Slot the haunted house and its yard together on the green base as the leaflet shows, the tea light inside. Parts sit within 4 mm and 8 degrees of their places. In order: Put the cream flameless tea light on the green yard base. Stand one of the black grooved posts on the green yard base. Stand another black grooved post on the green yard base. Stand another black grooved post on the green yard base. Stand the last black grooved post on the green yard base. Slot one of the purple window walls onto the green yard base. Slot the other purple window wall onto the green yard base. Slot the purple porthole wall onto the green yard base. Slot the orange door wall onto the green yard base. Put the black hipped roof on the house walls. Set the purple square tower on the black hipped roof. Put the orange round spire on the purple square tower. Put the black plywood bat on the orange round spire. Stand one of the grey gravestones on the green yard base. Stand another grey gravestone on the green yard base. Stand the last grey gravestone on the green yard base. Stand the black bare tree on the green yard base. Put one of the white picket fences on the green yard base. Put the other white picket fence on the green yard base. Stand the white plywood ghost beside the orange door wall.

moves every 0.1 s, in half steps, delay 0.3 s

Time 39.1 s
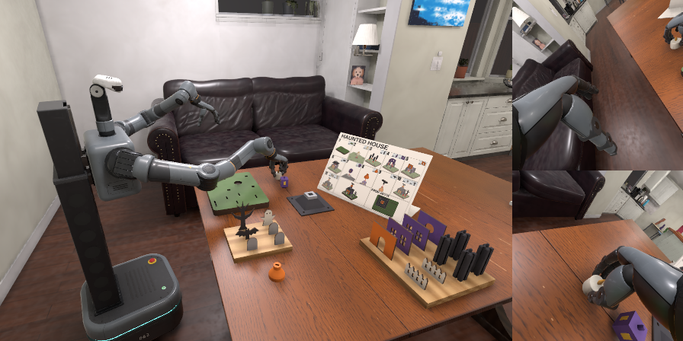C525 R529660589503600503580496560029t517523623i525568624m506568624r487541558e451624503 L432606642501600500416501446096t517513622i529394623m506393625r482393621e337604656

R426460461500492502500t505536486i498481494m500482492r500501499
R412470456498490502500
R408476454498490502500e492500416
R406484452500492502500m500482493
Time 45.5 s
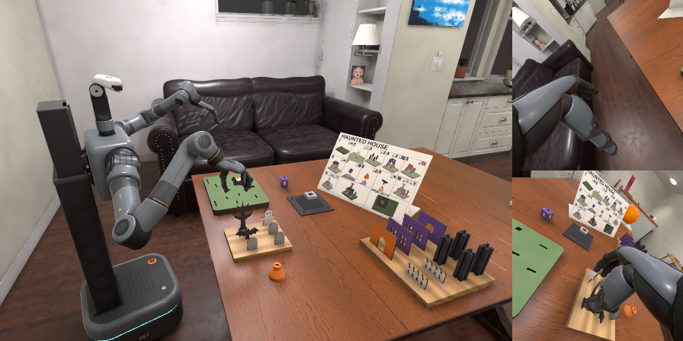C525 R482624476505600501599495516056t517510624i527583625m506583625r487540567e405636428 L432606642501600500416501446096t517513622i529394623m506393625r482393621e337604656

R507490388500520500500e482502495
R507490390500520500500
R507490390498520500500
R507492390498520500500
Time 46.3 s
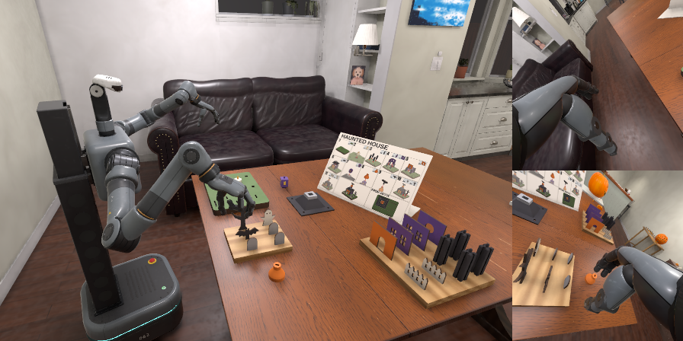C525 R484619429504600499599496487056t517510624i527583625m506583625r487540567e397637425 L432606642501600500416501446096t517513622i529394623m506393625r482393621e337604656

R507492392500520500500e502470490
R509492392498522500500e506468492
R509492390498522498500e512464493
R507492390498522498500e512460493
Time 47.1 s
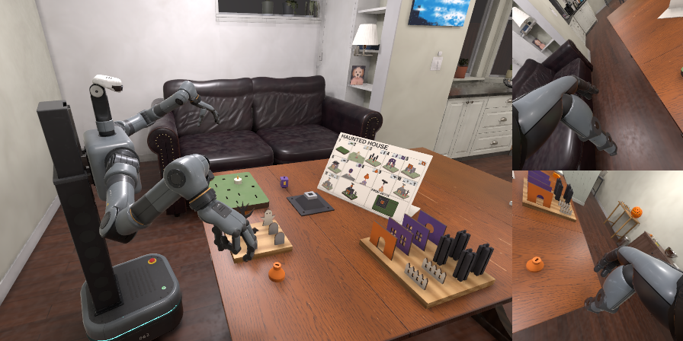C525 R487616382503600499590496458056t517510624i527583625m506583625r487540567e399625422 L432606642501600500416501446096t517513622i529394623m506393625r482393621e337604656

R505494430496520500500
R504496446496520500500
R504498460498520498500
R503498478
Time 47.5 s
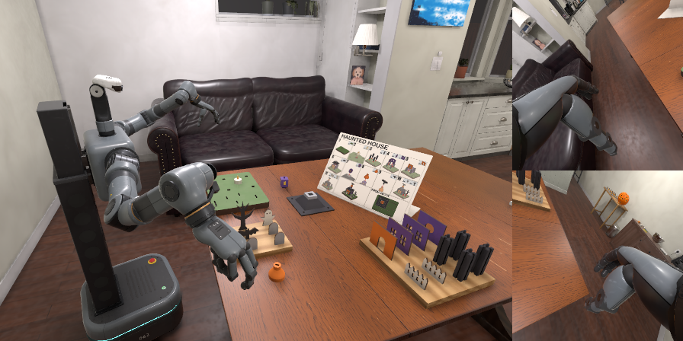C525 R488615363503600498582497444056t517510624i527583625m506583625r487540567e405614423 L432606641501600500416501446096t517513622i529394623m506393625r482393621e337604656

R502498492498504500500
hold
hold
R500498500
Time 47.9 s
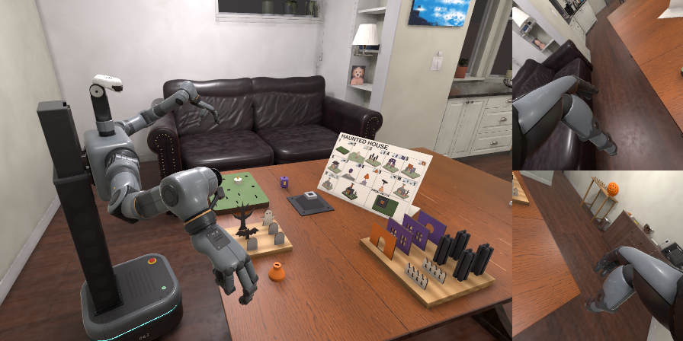C525 R489615355503600498576496435056t517510624i527583625m506583625r487540567e408608424 L432606642501600500416501446096t517513622i529394623m506393625r482393621e337604656

R500492500e496494498 L500492500e500492500
R500480500e496480498 L500480500e500478500
R500466500e498466498 L498466500e498466500
R498454500e500456500 L498454500e500454500
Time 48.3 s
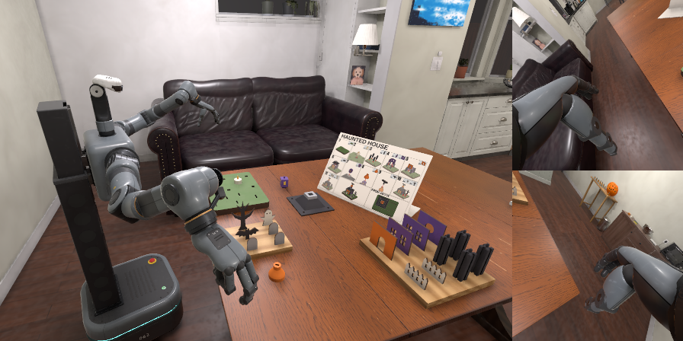C525 R489614355503600497576496435056t517510624i527583625m506583625r487540567e408608424 L432605642501600500416501446096t517513622i529394623m506393625r482393621e337604656

R498442500e502446500 L500444500e502448500
R500440500e504444502 L500442500e504448498
R500444500e502448502 L500444500e502450500
R500452500e500454500 L500452500e500452500
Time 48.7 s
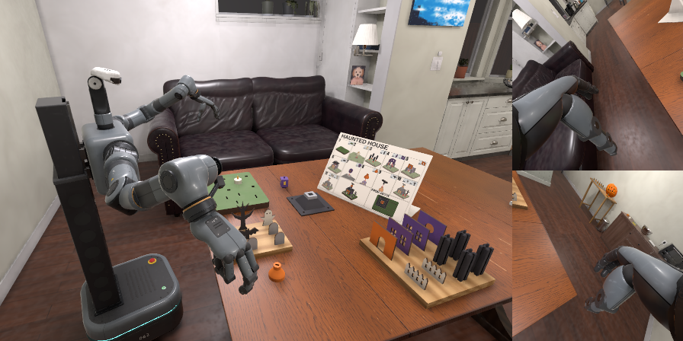C525 R489606355503600497576496435056t517510624i527583625m506583625r487540567e408601424 L432597641501600500416501446096t517513622i529394623m506393625r482393621e337597656

R500454500e498456500 L500454500e500454500
R500454500e500454500 L500454500e500454500
R500456500e498456500 L500456500e500456500
R500458500e498458500 L500458500e500458500
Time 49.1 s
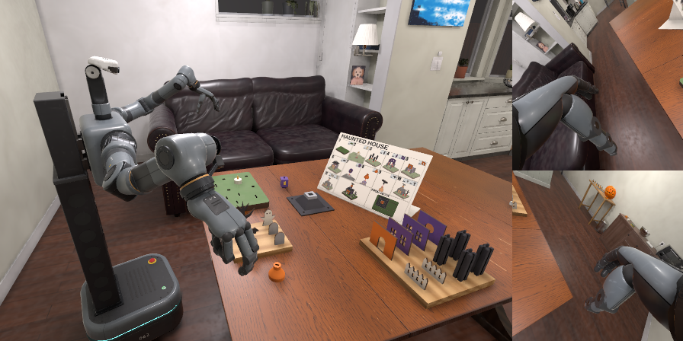C525 R489594355503600497576496435056t517510624i527583625m506583625r487540567e409589424 L432585641501600500416501446096t517513622i529394623m506393625r482393621e338586656

R500464500e498464498 L500464500e498462500
R500474500e496474498 L500476502e494468502
hold
hold
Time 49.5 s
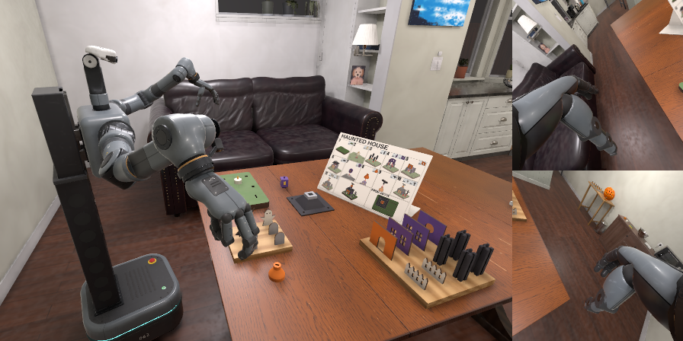C525 R489585355503600497576496435056t517510624i527583625m506583625r487540567e409580424 L432576641501600500416501446096t517513622i529394623m506393625r482393621e338577656

hold
hold
hold
B500500501
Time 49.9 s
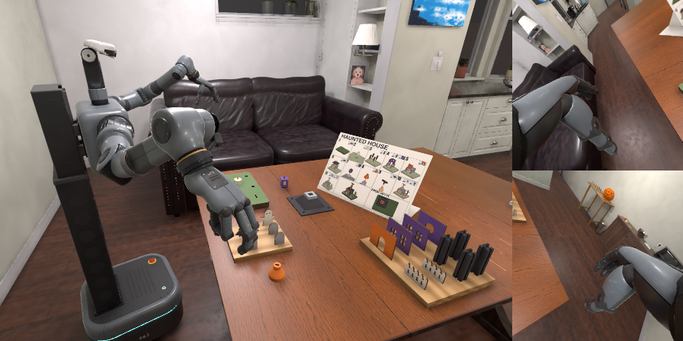C525 R489583355503600497576496435056t517510624i527583625m506583625r487540567e408577424 L432574642501600500416501446096t517513622i529394623m506393625r482393621e337573656

B501500505
B502500514
L500500500 B504500525
R502498504 B505500535
R504496506 L498500504 B506500544
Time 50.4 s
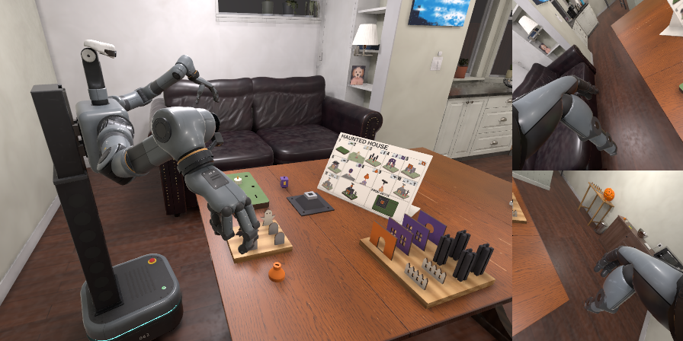C525 R489583356503600497576496435056t517510624i527583625m506583625r487540567e409576424 L432574642501600500416501445096t517513622i529394623m506393625r482393621e337573656

R502498506 L498500504 B508500551
B509500558
R500500502 B510501564
L498500502 B511501570
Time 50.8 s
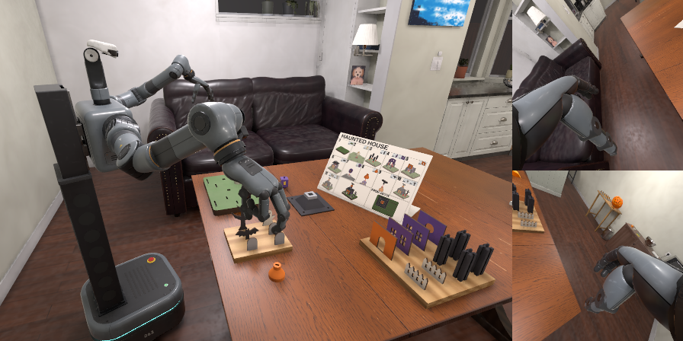C525 R507583373503600497582496443056t517510624i527583625m506583625r487540567e420576433 L422574652501600500422501438096t517513622i529394623m506393625r482393621e326573657

R500498502 B512501575
B512501579
R500498502 B512501581
B513501583
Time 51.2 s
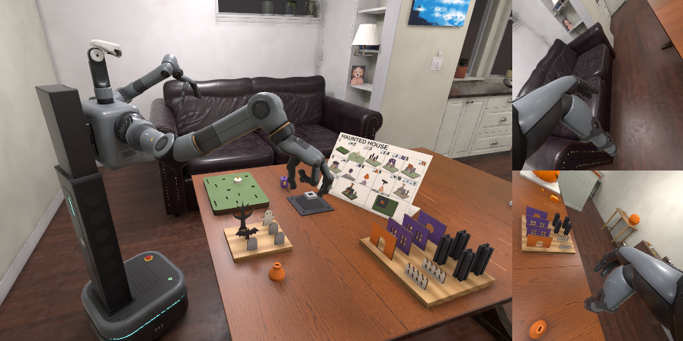C525 R536583411504600498591496459056t517510624i527583625m506583625r487540567e439577454 L401574669500600501435501424096t517513622i529394623m506393625r482393621e305573657

R500498500 L498500500 B513501584
B513501583
R498498502 B512501580
B512501577
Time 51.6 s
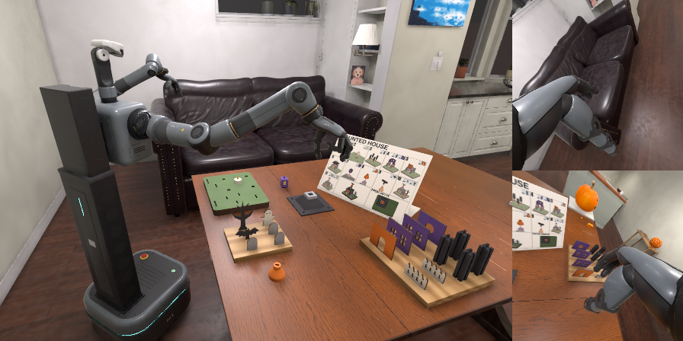C525 R562583466504600499598496482056t517510624i527583625m506583625r487540567e458576484 L369574685500600501455501411096t517513622i529394623m506393625r482393621e279573650

B511501574
B510501567
B509501560
R500500496 B508501553
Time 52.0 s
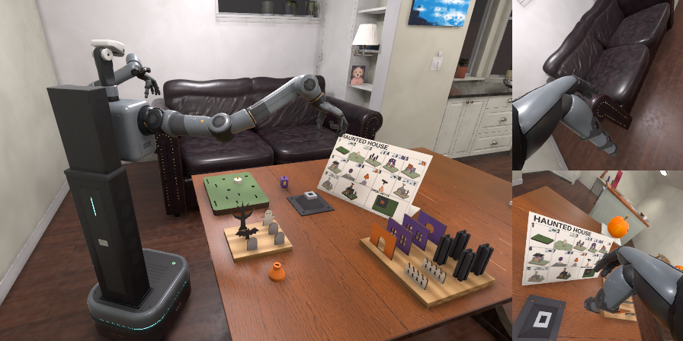C525 R574583527504600500600496506056t517510624i527583625m506583625r487540567e468576519 L334574692500600501477501403096t517513622i529394623m506393625r482393621e256573637

L502498498 B507501546
R500500496 B506501537
B505501528
R500500496 B503501518
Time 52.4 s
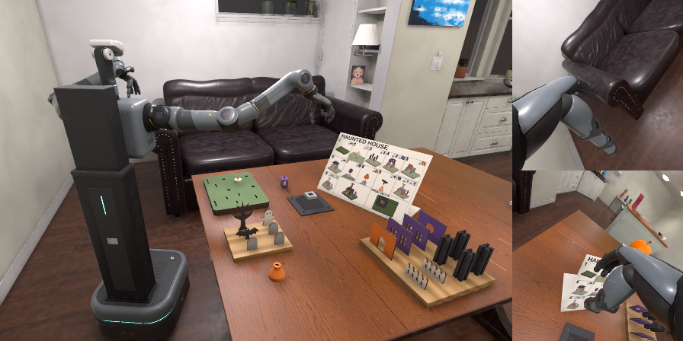C525 R573583574504600500597496524056t517510624i527583625m506583625r487540567e471576547 L306574692500600501496501400096t517513622i529394623m506393625r482393621e240573623

L502498500 B501501509
R502500494 L504498498
hold
hold
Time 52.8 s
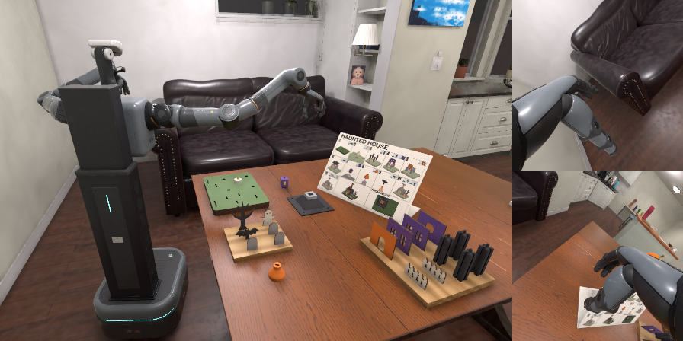C525 R570583597504600501594496533056t517510624i527583625m506583625r487540567e470577561 L293574691500600501505501400096t517513622i529394623m506393625r482393621e233573616

hold
B500500500
B498500503
B492500511
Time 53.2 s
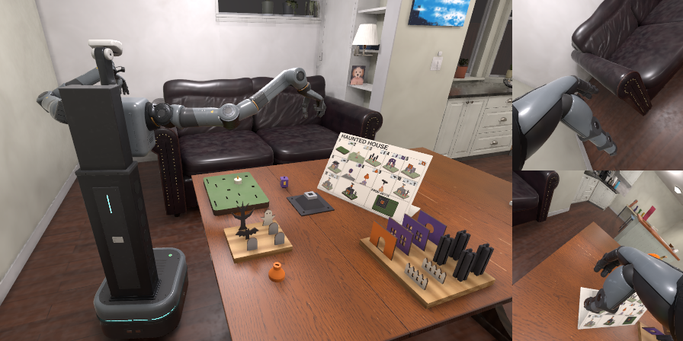C525 R570583596504600501594496533056t517510624i527583625m506583625r487540567e470576561 L294574690500600501505501400096t517513622i529394623m506393625r482393621e233573615

B483500524
R498498496 B475499538
R498498496 L496496492 B467498550
R496496500 L494498494 B460497560
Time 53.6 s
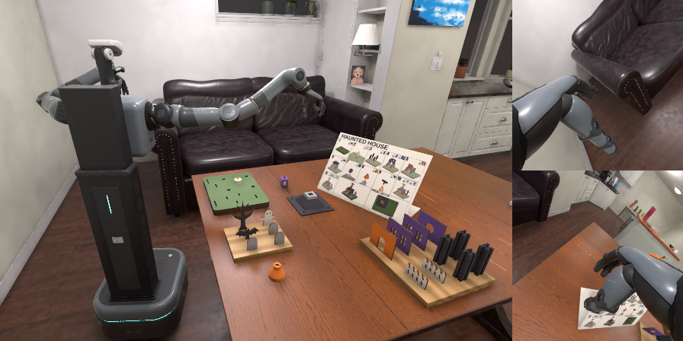C525 R570583597504600501594496534056t517510624i527583625m506583625r487540567e470576561 L293574689500600500506500400096t517513622i529394623m506393625r482393621e233573613

B453497567
R500500498 B449496572
L500498496 B445495576
B443495580
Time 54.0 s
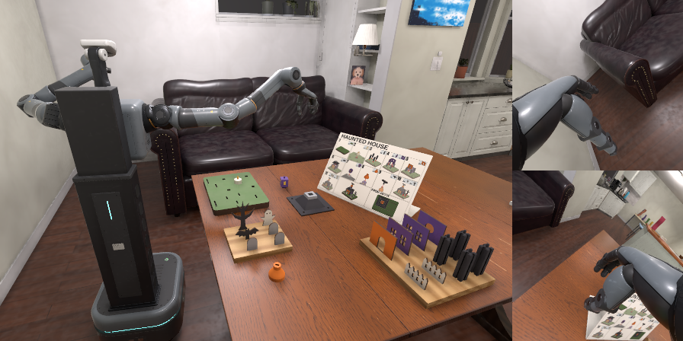C525 R562583612504600501589496546056t517510624i527583625m506583625r487540567e469576563 L276574668500600500519500402096t517513622i529394623m506393625r482393621e227573585

R500500500 B442495579
B442495579
B443495577
B444495574
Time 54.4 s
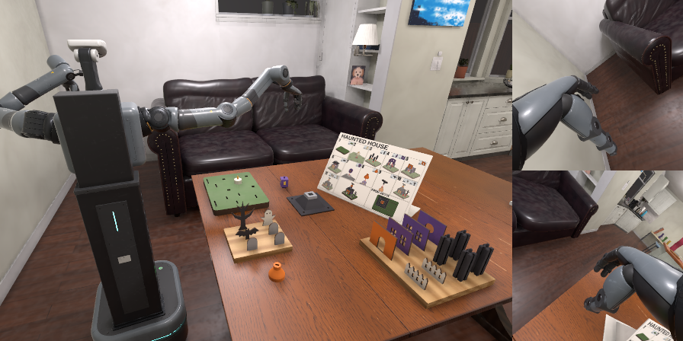C525 R546583637504600502576496564056t517510624i527583625m506583625r487540567e465577568 L254574627500600501540501408096t517513622i529394623m506393625r482393621e224573535

B447495569
R502500498 L502498500 B453496561
B459497551
B465498542
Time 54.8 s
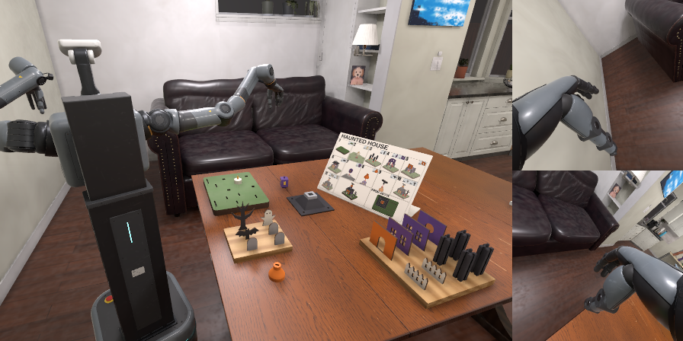C525 R523583658503600503559496580056t517510624i527583625m506583625r487540567e461577572 L242574579500600501560501420096t517513622i529394623m506393625r482393621e234573483

R502502502 B473498534
R502500500 L500500504 B481498524
R500500502 L498502504 B489499513
R500502502 L498504506 B495499501
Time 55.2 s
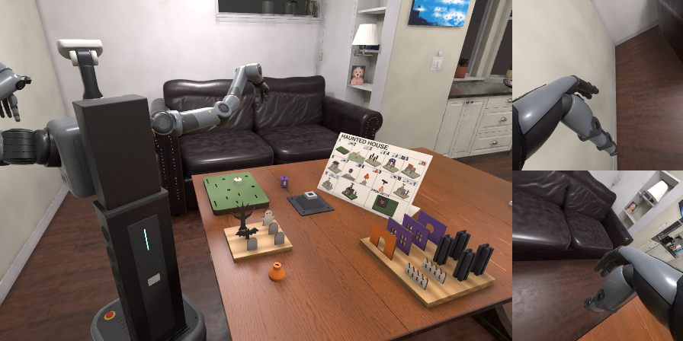C525 R505583668503600504545496589056t517510624i527583625m506583625r487540567e458577573 L241574544500600501573501431096t517513622i529394623m506393625r482393621e249573448

L500502506 B493499492
B484499482
B473499471
R510496490 L508492492 B464500456
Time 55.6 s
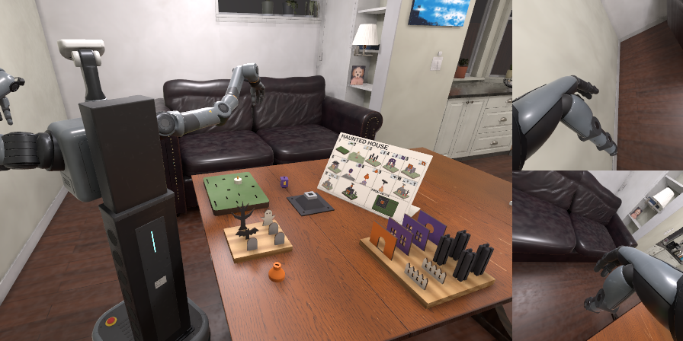C525 R501583669502600504541496591056t517510624i527583625m506583625r487540567e458576573 L242574534500600501576501435096t517513622i529394623m506393625r482393621e255573439

R510498490 L508494496 B456502443
R508500494 B449503433
R504502498 B442504429
R504498496 B437505425
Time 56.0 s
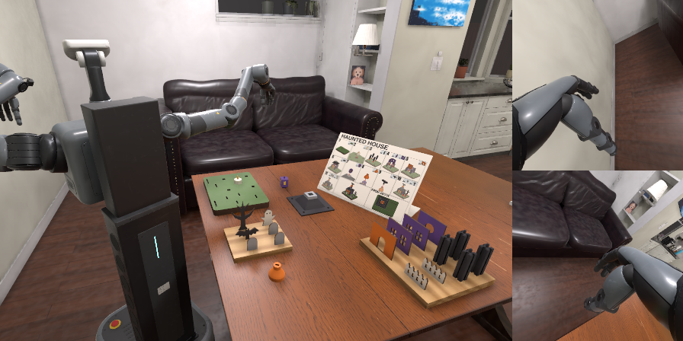C525 R520583655503600503546496589056t517510624i527583625m506583625r487540567e471576561 L253574536500600500572500430096t517513622i529394623m506393625r482393621e261573440

L500498494 B433506421
B431506420
B429506421
B430506423
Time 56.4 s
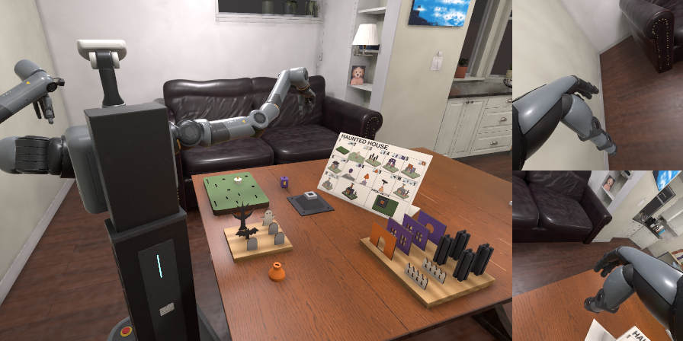C525 R570584608503600502562496578056t517510624i527583625m506583625r487540567e504576525 L286574543500600500557500418096t517513622i529394623m506393625r482393621e274573447

B431506424
B436506430
B440505437
B445504444
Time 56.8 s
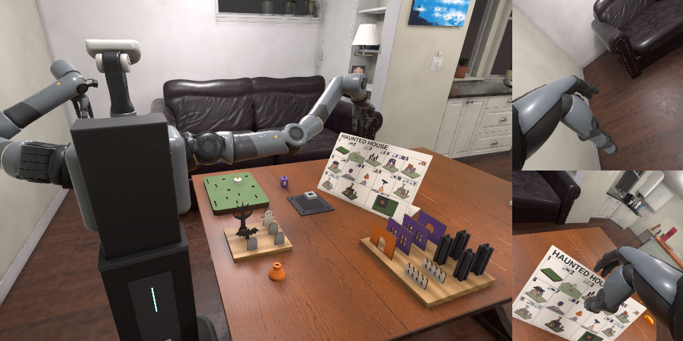C525 R618583538504600502579496562056t517510624i527583625m506583625r487540567e534576473 L326574540500600500537501407096t517513622i529394623m506393625r482393621e292573450

R494498504 B452504453
L494502502 B461503460
R498498506 B470502470
B479502482
